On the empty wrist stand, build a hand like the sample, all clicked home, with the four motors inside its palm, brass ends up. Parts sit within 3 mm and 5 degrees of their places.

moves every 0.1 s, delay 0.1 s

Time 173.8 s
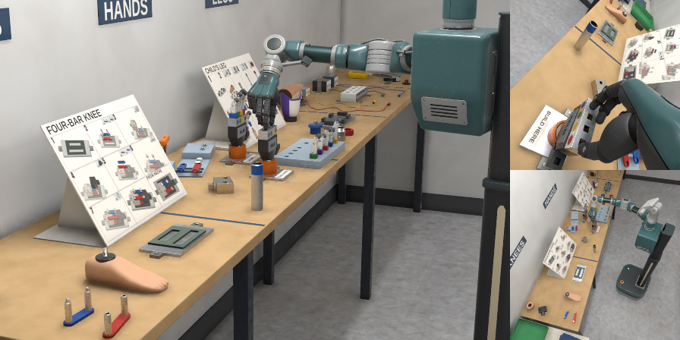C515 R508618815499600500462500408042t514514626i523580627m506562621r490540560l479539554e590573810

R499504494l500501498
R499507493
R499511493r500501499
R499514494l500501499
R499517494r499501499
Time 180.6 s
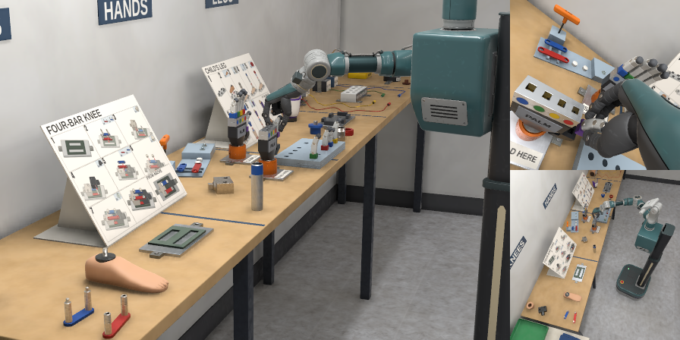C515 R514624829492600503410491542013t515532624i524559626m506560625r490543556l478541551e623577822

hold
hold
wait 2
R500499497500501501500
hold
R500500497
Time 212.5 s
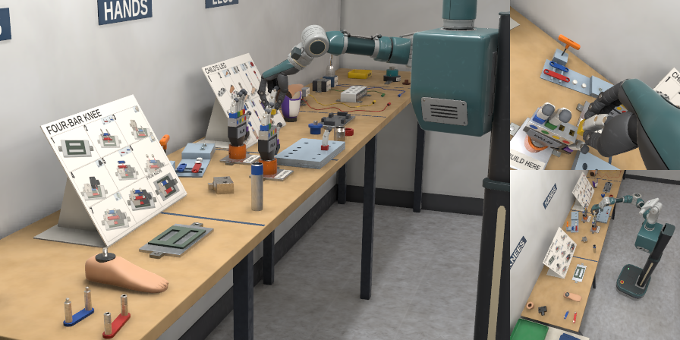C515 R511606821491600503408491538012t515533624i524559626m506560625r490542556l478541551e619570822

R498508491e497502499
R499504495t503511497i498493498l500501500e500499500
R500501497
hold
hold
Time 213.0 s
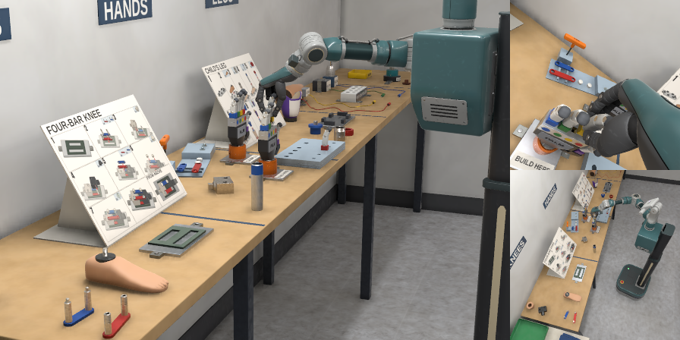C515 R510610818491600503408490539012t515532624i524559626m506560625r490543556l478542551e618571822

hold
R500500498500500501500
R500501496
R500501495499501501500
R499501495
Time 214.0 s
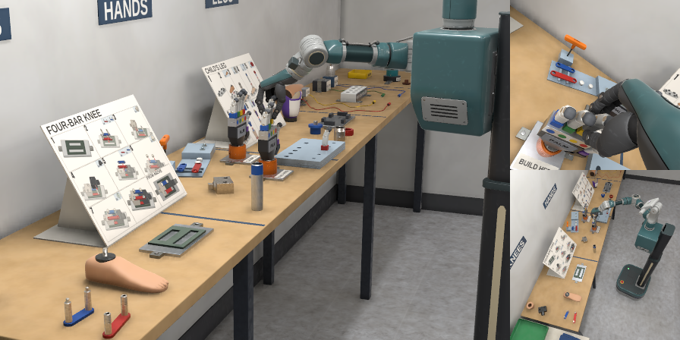C515 R509612817489599503409489540012t516532624i524559626m506560625r490543556l478542551e618573822

R500506498
R500505498
R501505499
hold
hold
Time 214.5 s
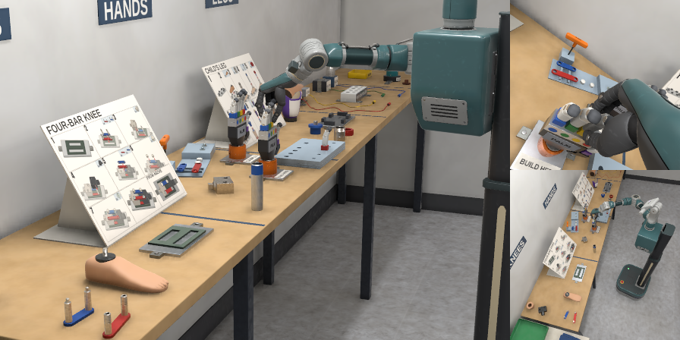C515 R509614817489599503409489540012t515532624i524559626m506560625r490543556l478542551e618574821

R500508499
R501512499
R501516499
R501520499
R501524499
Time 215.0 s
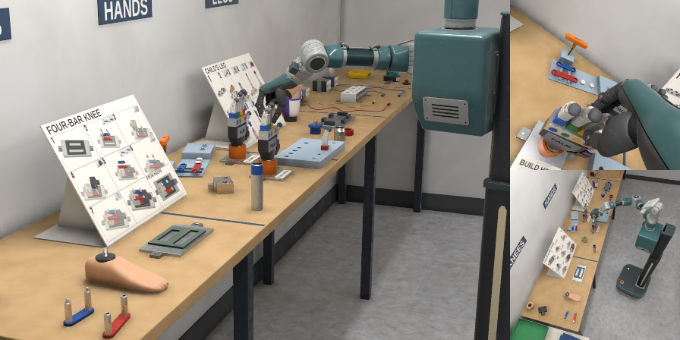C515 R509615817487599503409487540012t515532624i523559626m506560625r490543556l478542551e618575821

R501528499t501507498i500496498m500497499l501499501
R501528499r500500502l501499502
hold
hold
R501512499t501507499r500499502l500500502
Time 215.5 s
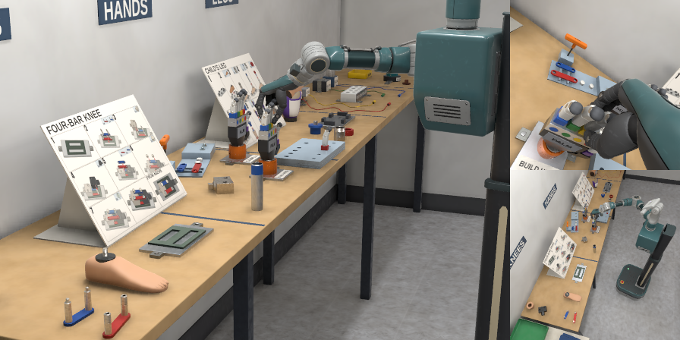C515 R509615817486599504410486540013t514532623i524560625m506561624r490542558l479541552e618575821

R501500499
R500496499
R501495499
R501496498
Rt501510498i499496499
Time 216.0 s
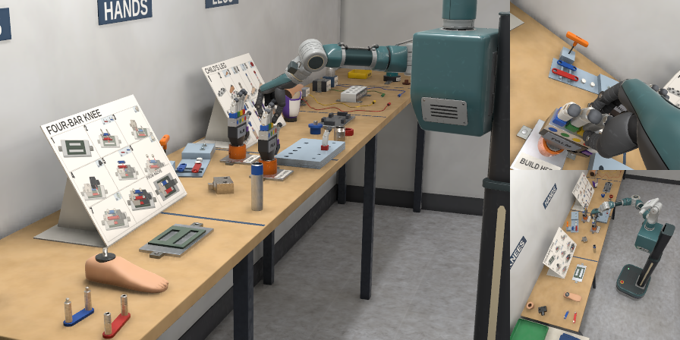C515 R509614817490599502409490540013t515532624i524559625m506560625r490542560l478541554e618574821

Rt501511497i499495499r499501499l500500499
hold
Rt501509498i499495499r500500498
R500498498t500503499i500498499m500499499r501499500
R500499498t500499500i500501500m500501500r501499501l500500501
Rt500498500i500502500
R501498498t500498500i500502500m500502500
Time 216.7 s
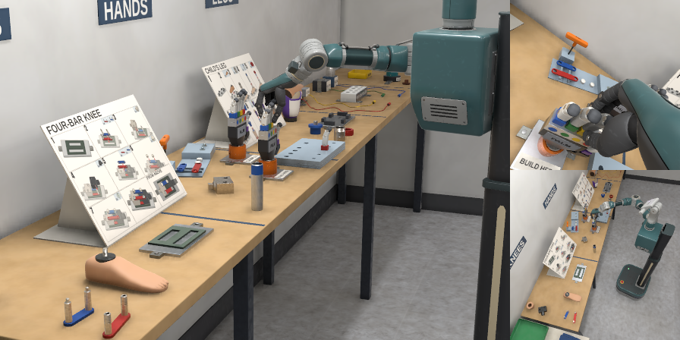C515 R509614817489599503409489540015t515531624i525561626m506561625r491541559l478541554e618574821

R502493498t500498500i500503500m500503500
R502488498t500495500i500506500m500506500r500500501l500500501e502491502
R504481498t500490500i500511500m500511500r500500502l501499503e502489502
R506475498t500490500i499511500m500511500r499500502l501498503
R506465500r499500502l501499503
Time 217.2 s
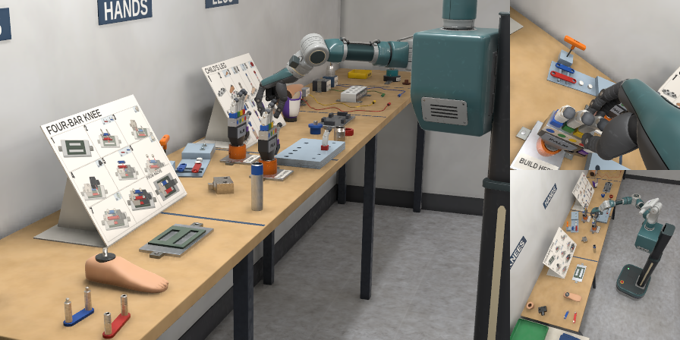C515 R510609817489599503409489540027t515526624i525567626m506568625r491541560l478541555e619571822

R506456503500500499500r499500502l500499502
R513457513r500500502l500500502
R521467522r500500502
R529487531500499499500r500500502
R532504534e535498503
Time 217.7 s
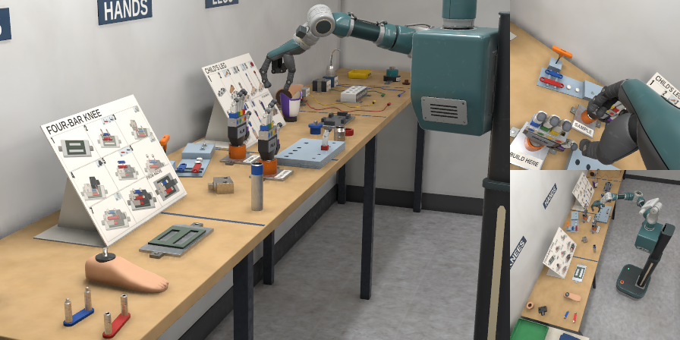C515 R518589824490599503409490540042t515519624i524575626m506575625r490541564l478539559e627564824

R532519534
R531525532r500499501
R529529530501500499500
R528530530
R528532529500500499500
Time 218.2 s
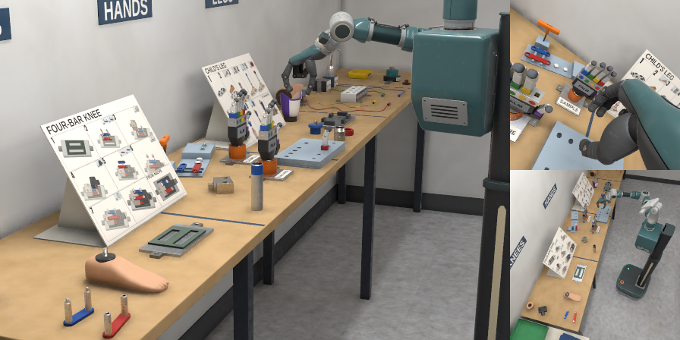C515 R533599840491600503409490539042t515519624i524575626m506575625r490540566l478539559e641566824

R529532529500500499500
R528531528
R527530528
R524527525
R521524521
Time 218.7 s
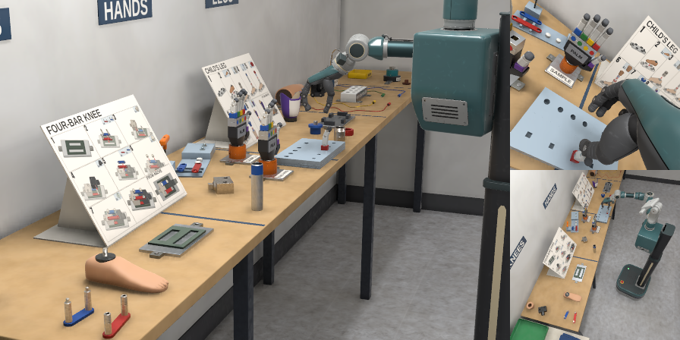C515 R548616857492600503408492539042t515518624i524575626m506575625r490540566l478539559e653569822

R517519516500499499500
R513514513
R507507507
hold
hold
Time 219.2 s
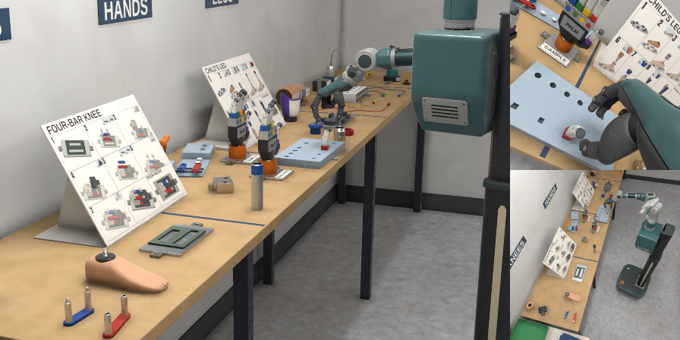C515 R556625865493600503408492538042t515518624i524575626m506575625r490540566l478539559e656571821

hold
hold
R500512498e499499500
R500525498501501501500t500503500i500496500m500497500e497505500
R498532499t500509500i500490500m500492500e494510500
R497532499t500512500i500487500m500488500e492512500
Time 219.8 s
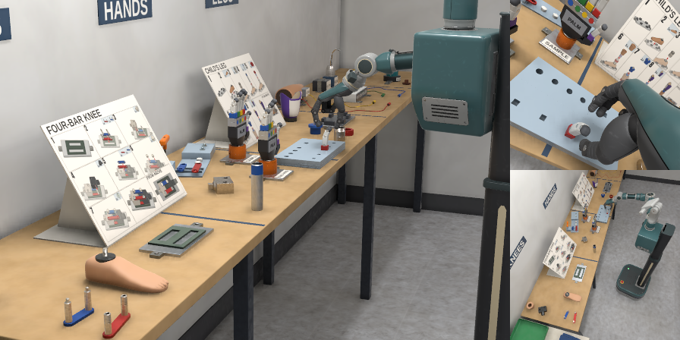C515 R556632866492600504408492539039t515520624i524573626m506574625r490540566l478539559e655572821

R496526500t500512500i500486500m500488500e490510501
R497519499t500511500i500493500m500489500
R498509499t500504500i500494499m500495500
Rt501501500m500499500
Rt501505498i499495499m500498499r500500499
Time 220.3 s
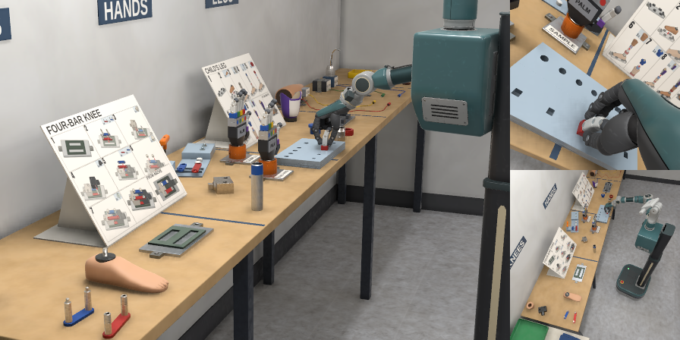C515 R554643866492600504408491539014t514531625i524560626m507561626r490540566l478539559e652575821

Rt502510496i499494498m499496498r500500497l501500497
Rt502512496i499493498
Rm500496498r500500497
R501498498t501512497i499492498m500495498r500500497l501500498
R501491498l501500498
R498483497i498492497r500500497l500500498
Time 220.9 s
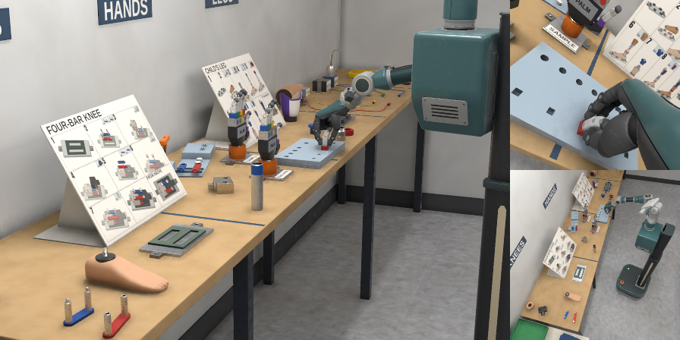C515 R555643866492600504408491539012t515532624i525559626m506560625r490540562l479539556e652575821

R489473488
R478468477t502512496r500501497l500500498
R470466470
R466467468
R466467467t503512497r500501498l500501499
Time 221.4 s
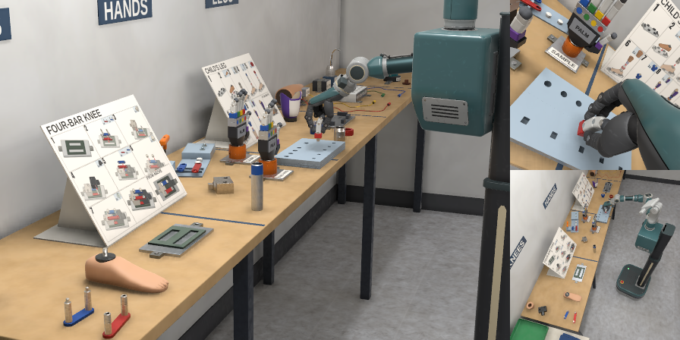C515 R547630858492600504408491539012t514532624i524558626m506560625r490540558l479540553e650573822

R466467466e475494504
R466468465500501500500
R466469465500501501500t503512497r499501499l500501499
R465470465
R465472466
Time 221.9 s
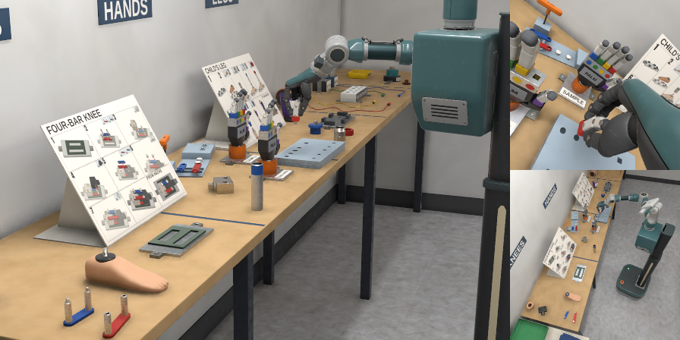C515 R528613841492600504409491540012t514532624i524558626m506560625r490541556l478541552e637570823

R468482469
R474493472
R484504479
R492510485e491503498
R497512489e497502499
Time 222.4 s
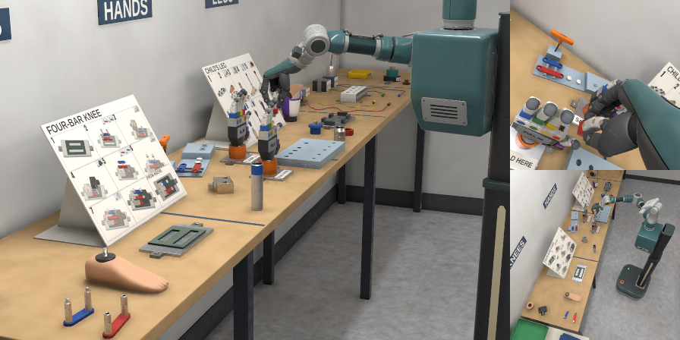C515 R512607826492600504409491540012t514532624i524558626m506560625r490542556l478541551e621571822

R498509492
R499505495
R500501497
hold
Rt504512496r500501500
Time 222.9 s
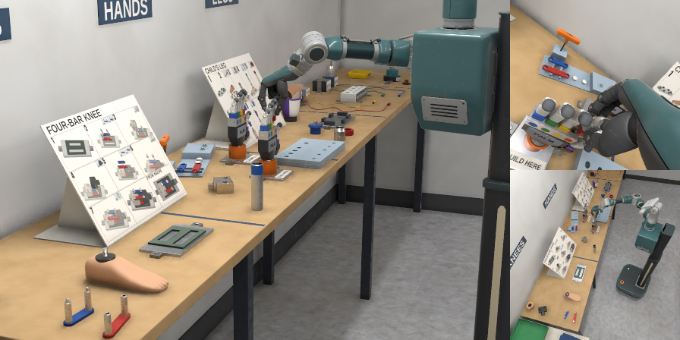C515 R511610823491600503409491540012t514532624i524558626m506560625r490542556l478541551e620571822

hold
hold
R500500498500502500500
R500500497499505500500
R499500495499506500500
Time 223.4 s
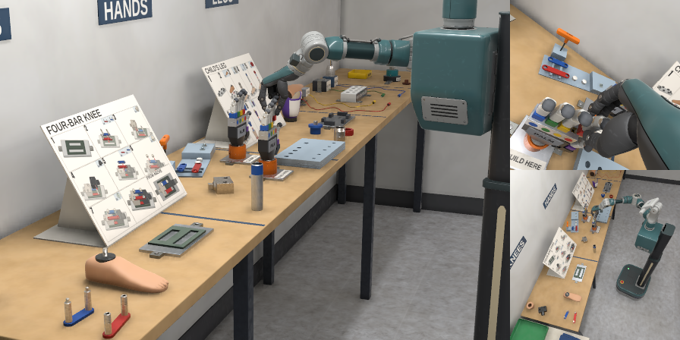C515 R511610823491600503410491542012t515532624i524558626m506560625r490543556l478541551e620571822

R499500494499506500500
R499501495499505500500
hold
R500501499
R501503499
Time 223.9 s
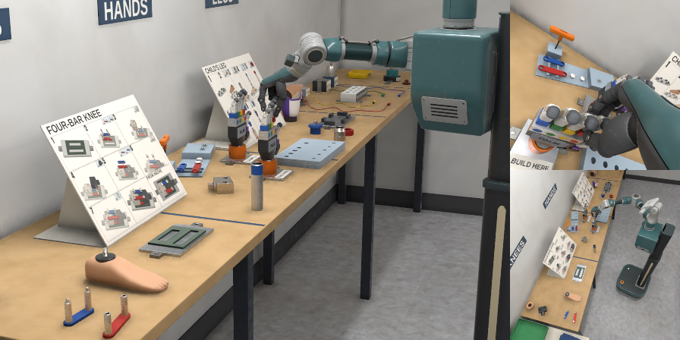C515 R511611822492600502413492549012t515532624i524558626m506560625r490543556l478541551e618572822

R501505499
R501505499
R500505498
R500505498
R500504498
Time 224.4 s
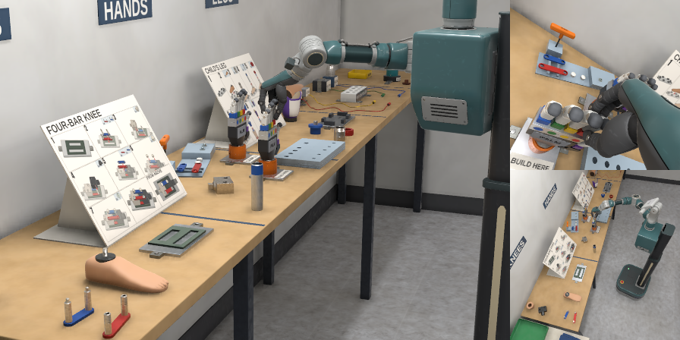C515 R511614822492600502413492549012t515532624i524558626m506560625r490543556l478541551e618573821

hold
hold
R501503499500498500500
R501503499500496500500t502512497i498492498
R501506498
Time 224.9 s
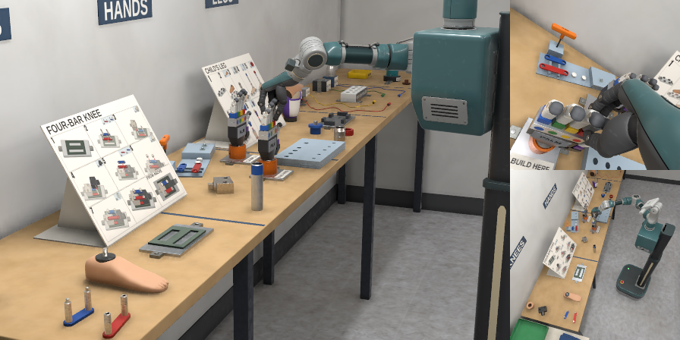C515 R511614822491600502412491547012t515532624i524559626m506560625r490543556l478541551e619573822

R501510498
R501513498500499499500
R501517499
R501520498
R501523498
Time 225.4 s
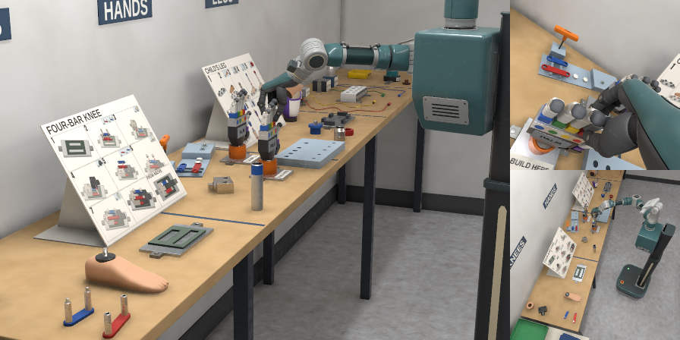C515 R511615822489599503412489546012t515532624i524558626m506559624r490543556l478541551e619574821

R501525498
R501528498
R501529498t501509498i499494498m500497501
Rt501508498i499495498m500498501r500500501l501500501
Rr500499502l501500502
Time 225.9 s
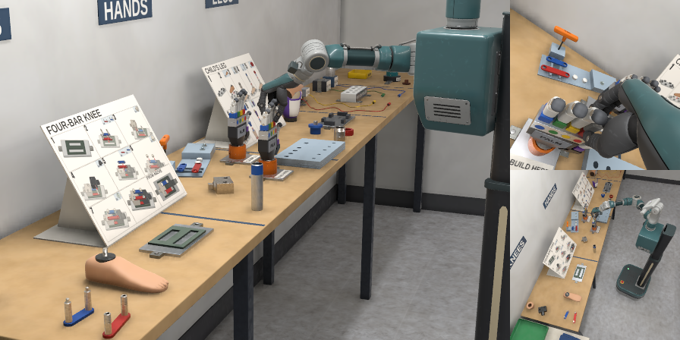C515 R511615822488599503412488546012t514532624i524558626m506559623r490543556l478541551e619575821

hold
R502526498
R502513498
R502500499r500500501l500499501
R501497498
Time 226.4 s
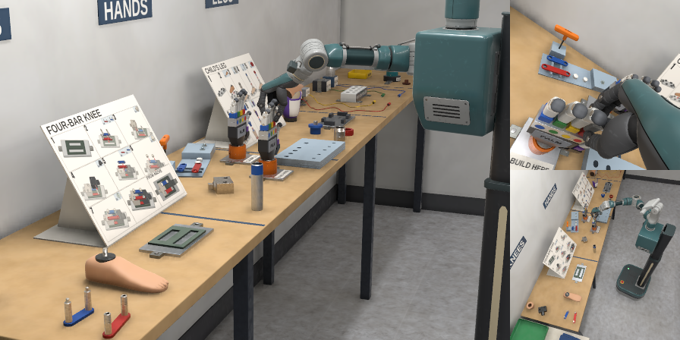C515 R511615822490599502412490546012t514531624i524558626m506559623r490542558l478541553e619575821

R501496498
Rt501512497i499494498m500498500l501500499
Rt501513497m500497499r500501499l501501499
hold
Ri499492497m500495498r500501498l500501498
Rt501509497i499494498m500496498
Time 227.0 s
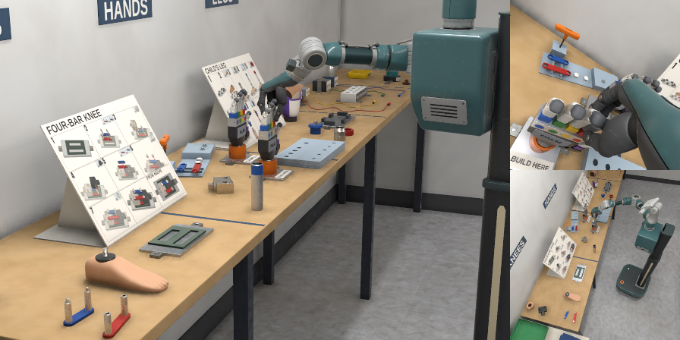C515 R511614822492600502411492546012t515532624i524558626m506559624r490542558l479541553e619574821

R501499498t500503499i500498499m500499499r500499500l500499500
Rt500499500i499500500m500501500l500499501e501496501
Rt500499500i499501500m500501500r500500501
R500498498t500498500i499502500m500502500
R501493498t500497500i500502500m500502500
R502487498t500494500i500507499m500506500r500500502l501500501
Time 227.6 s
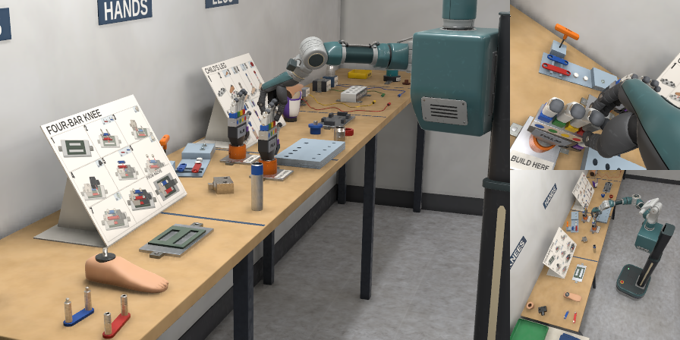C515 R511614822491600502411492546017t515530624i523561626m506562625r490542558l478541553e619572822

R504481497t500490500i500512500m500511501l501498503
R506476497t500490500i500513500m500512501
R506468499500498499500r500500502l501498503
R507462502499497497500l500500502
R514466506499495495500t501499500r500500502l500500502
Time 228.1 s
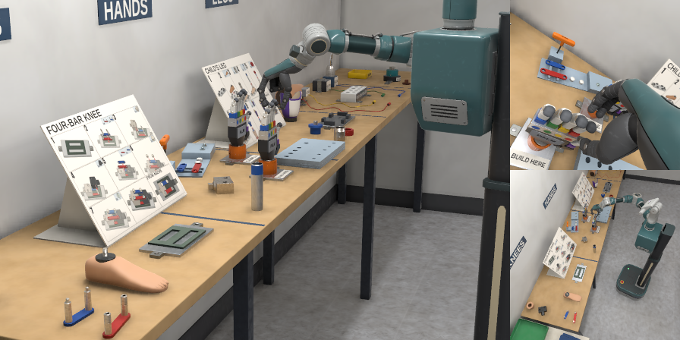C515 R513603821492600502411492545040t514519625i524575626m506574626r490542561l479538556e620568822

R521474510499494495500r500500502l500500502
R526485513500495496500
R525494512500497497500r500500502
R522499509500498498500l500501501
R517500507r500499501
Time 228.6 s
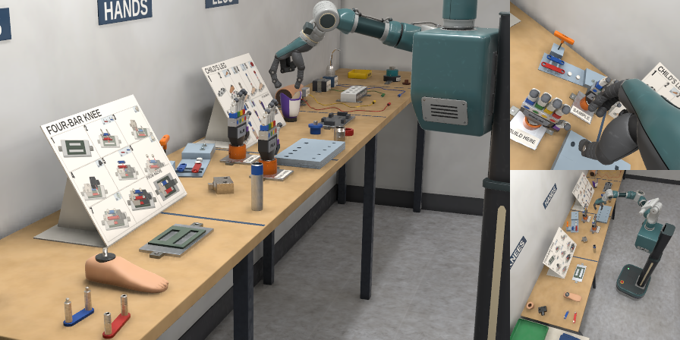C515 R525591827499600500407499537043t515518624i524576626m506575626r490542564l479538558e629563824

R509500503r500499501
hold
R500500498r500499501
hold
hold
